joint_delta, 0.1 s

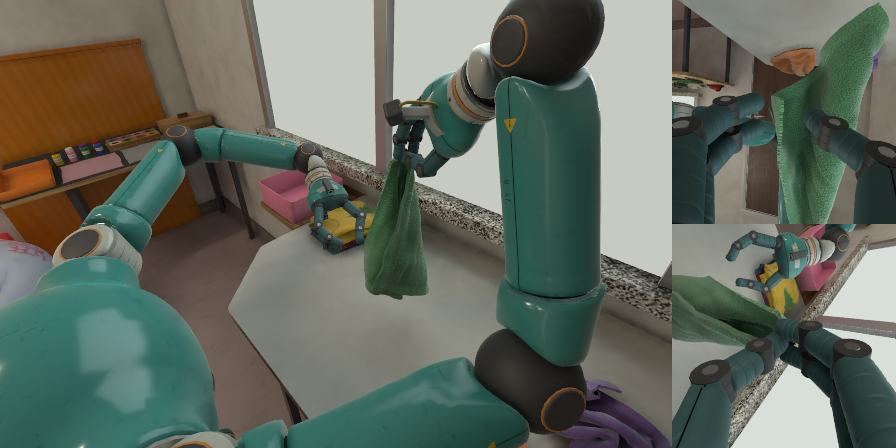R joints 118 51 -4 90 -83 111 -172, 516 -109 406, 23 72 -66, 33 58 74, 0, tips 0 -5 146, 12 1 146, -12 3 146. L joints 135 73 -99 95 -7 58 4, 506 30 184, -26 -87 -43, 96 -28 -2, 31, tips 0 25 146, 12 -23 147, -12 -23 147. Torso joints 276. Base. Camera 161 -402 598, 49 67 -56, 77 -63 -8

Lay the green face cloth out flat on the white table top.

R500500500500500500499500t500513493i500491495m500491496 L484460522466517535479501t500500500i500501500m500501500
